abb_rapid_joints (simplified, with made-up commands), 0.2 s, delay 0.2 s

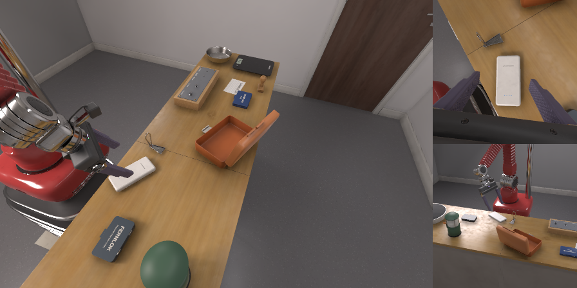R joints 17 -4 125 30 62 -82, 418 4 1002, 13 42 -90, 78 -60 -17, 100. Camera 780 -266 1521, -17 63 -76, 95 32 5
MoveAbsJ [17.2,-3.9,124.9,30.1,62.4,-82.2], v10, fine, tool0;
g_MoveTo 100.0;

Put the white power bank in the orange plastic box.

MoveAbsJ [13.2,-6.5,129.7,29.3,52.6,-89.2], v100, fine, tool0;
